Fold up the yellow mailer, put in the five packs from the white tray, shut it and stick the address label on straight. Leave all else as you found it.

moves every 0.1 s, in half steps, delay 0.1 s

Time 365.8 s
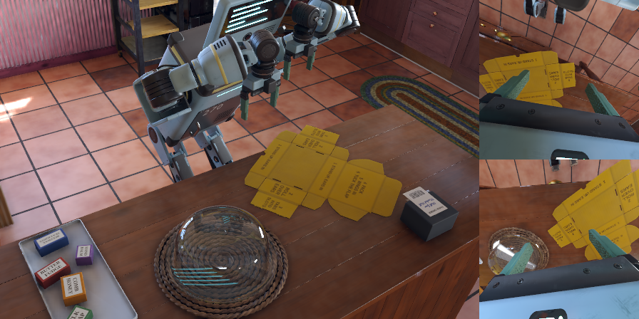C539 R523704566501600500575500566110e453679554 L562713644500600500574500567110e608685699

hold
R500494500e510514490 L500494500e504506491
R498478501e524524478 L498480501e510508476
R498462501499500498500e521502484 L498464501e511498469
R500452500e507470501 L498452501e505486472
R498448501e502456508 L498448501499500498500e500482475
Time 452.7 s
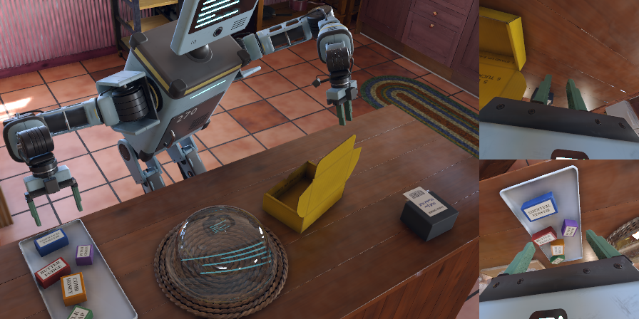C539 R388745488519594471584499554100e342727563 L600729595525594477568500574030e584681684

hold
hold
L499500503
R502498499 L498500505
hold
hold
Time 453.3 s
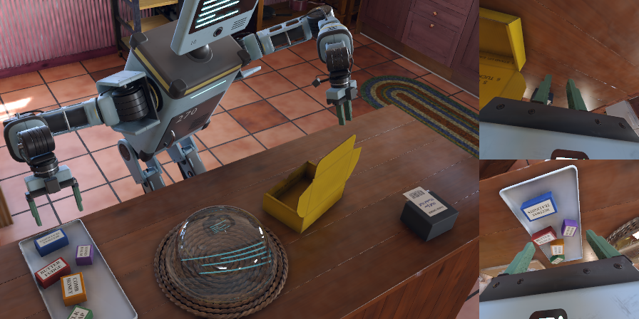C539 R389744488519594471584500554100e342727563 L599729595525594477568500573030e584681684

L500498500
hold
R496504502500500500493
R474522507500494500500
R452540512500488500500
R441548513500486500500e495524550
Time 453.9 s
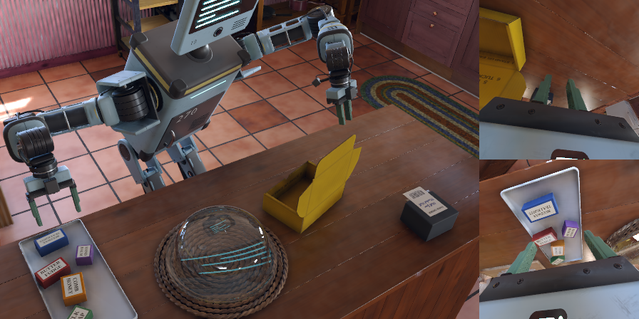C539 R387747489519594472583500555093e342728565 L599729595525594477568500574030e584681684

R443546512500488500500e499526541
R465528507
R490508503501498502500
hold
R500500500
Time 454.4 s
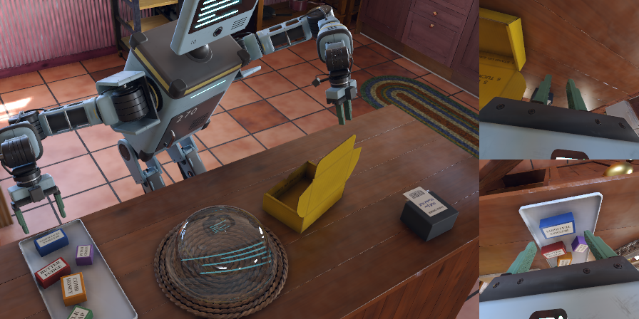C539 R376756491522594474578499562093e341732574 L599729595525594477568500574030e584681684

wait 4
R498500501
hold
hold
hold
R503524494
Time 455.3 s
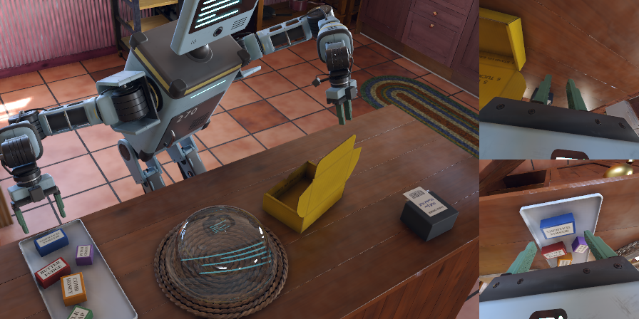C539 R375756491521594474578500562093e341732574 L599729595525594477568500574030e584681684

R505546488
R505554488
R506552490497500499497e505518504
R507544492e505518502
R505534493500500500500e504512498 L500500500
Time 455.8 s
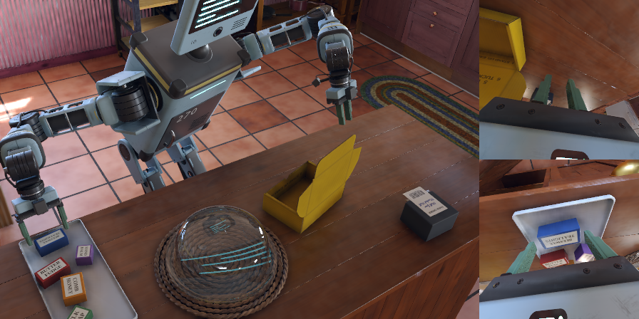C539 R377767489521594473578500562091e342735575 L599729595525594477568500573030e584681684

R503520496500500500497
hold
R500498500500500500497
hold
R500500500500500500497
